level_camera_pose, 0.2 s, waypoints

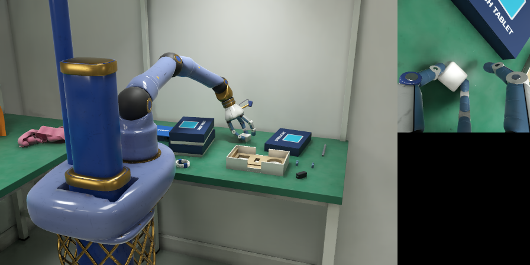R 199 631 1792, 44 88 -18, -24 -7 -97, 57, tips 0 -48 147, 44 25 146, -8 7 148. Base. Camera 1463, 0 32 95, 100 1 0
R550658698544588482476493403057t500500500i500500500m500500500 B500500500

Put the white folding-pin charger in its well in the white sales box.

R550656698544588482476493403042t500509499m503486495
